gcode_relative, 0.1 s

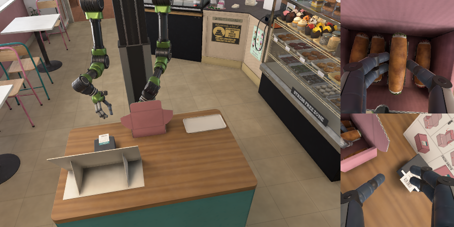R 555 -212 193, 53 37 -76, 81 -49 33, 45, tips 0 -31 145, 12 31 147, -12 30 146. L 523 4 59, 34 0 -94, 0 -100 0, 28, tips 0 24 145, 12 -22 147, -12 -22 147. Base. Camera 1808 10 1123, -78 10 -62, 16 99 -4

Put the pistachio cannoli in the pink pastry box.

T1 G91 G1 X0.0 Y0.0 Z0.0 A0.0 B0.0 C0.0 S44.6
T2 G91 G1 X-0.1 Y1.1 Z-9.6 A0.0 B0.0 C0.0 S13.6
